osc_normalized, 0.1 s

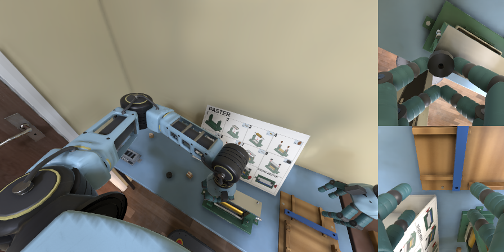R 456 -325 141, 0 24 -97, -100 0 0, 66, tips 19 -41 131, 19 41 131, -19 41 131, -19 -41 131. L 302 24 146, 0 -1 -100, 47 -88 1, 22, tips 18 19 131, 19 -19 131, -19 -6 127, -19 5 126. Base. Camera 126 37 636, 62 34 -71, 48 -88 0

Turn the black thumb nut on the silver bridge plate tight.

[0.000, 0.000, 0.000, 0.000, 0.000, 0.000, -0.19, 0.000, 0.000, 0.000, 0.000, 0.000, 0.000, 0.000, 0.000, 0.000, 0.000, 0.000, 0.000, 0.001, 0.031, -0.001, -0.004, -0.001, -0.352, 0.87, 0.000, 0.000, 0.000, 0.000, 0.000, 0.000, 0.000, 0.000, 0.000, 0.000, 0.000, 0.000, 0.000, 0.000, 0.000]
